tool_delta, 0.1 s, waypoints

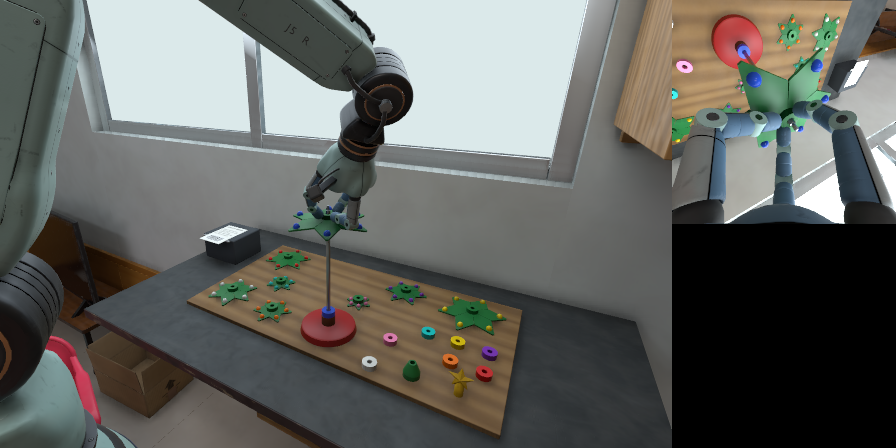R -8 217 605, -25 85 46, -41 -53 75, 19, tips 0 -12 132, 18 10 147, -18 10 147. Base. Camera 482, 0 36 93, 100 0 0

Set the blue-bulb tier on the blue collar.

R500466556501500499486t500500500i495499498m506499499 B501500500
